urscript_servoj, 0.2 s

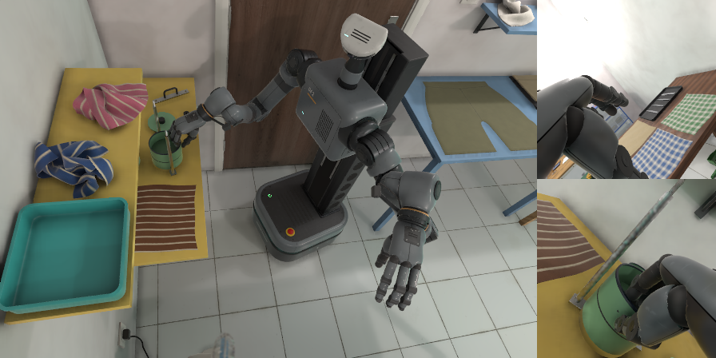R joints 20 16 -22 122 -4 -88 30, 585 -147 83, 28 -2 -96, 96 0 28, 0, tips 17 41 122, 25 58 124, 6 53 124, -13 57 121. L joints -14 63 61 135 40 -97 39, 357 579 344, 36 35 -86, -61 -61 -50, 96, tips 17 13 122, 29 -106 123, 6 -107 125, -18 -107 121. Torso joints 482. Base. Camera 768 619 1026, -36 -45 -82, -88 45 14
servoj([0.3478, 0.2798, -0.3773, 2.1373, -0.0702, -1.5272, 0.5284]) # right
rq_move(255) # right
set_thumb([0.017, 0.041, 0.122]) # right
set_index([0.025, 0.058, 0.124]) # right
set_middle([0.006, 0.053, 0.124]) # right
set_ring([-0.013, 0.057, 0.121]) # right
servoj([-0.2515, 1.1007, 1.0677, 2.3508, 0.7026, -1.6997, 0.6774]) # left
rq_move(0) # left
set_thumb([0.017, 0.013, 0.122]) # left
set_index([0.029, -0.106, 0.123]) # left
set_middle([0.006, -0.107, 0.125]) # left
set_ring([-0.018, -0.107, 0.121]) # left
set_torso([0.482])
set_base([0.000, 0.000, 0.0000])

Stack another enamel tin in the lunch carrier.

servoj([0.3474, 0.2800, -0.3785, 2.1355, -0.0709, -1.5267, 0.5286]) # right
set_thumb([0.017, 0.043, 0.122]) # right
set_index([0.025, 0.057, 0.123]) # right
set_ring([-0.013, 0.057, 0.120]) # right
servoj([-0.2513, 1.1016, 1.0669, 2.3502, 0.7025, -1.6996, 0.6780]) # left
